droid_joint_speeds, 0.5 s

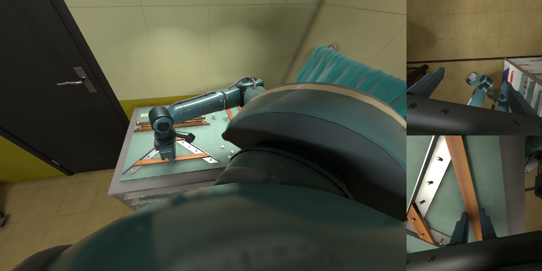R joints 59 56 -77 121 68 -87 16, 367 -217 28, 0 0 -100, -74 68 0, 20. L joints 98 97 -78 121 -81 107 -123, 302 435 237, 1 0 -100, 52 -85 0, 110. Torso joints 266. Base. Head -51 48. Camera 79 -61 503, 42 -52 -75, -78 -63 0

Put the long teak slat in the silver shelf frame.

[0.00, -0.01, 0.00, 0.00, 0.00, -0.01, 0.00, 0.68, 0.00, 0.00, 0.00, 0.00, 0.00, 0.00, 0.00, 0.00, 0.000, 0.000, 0.000, 0.000, 0.00, 0.00]
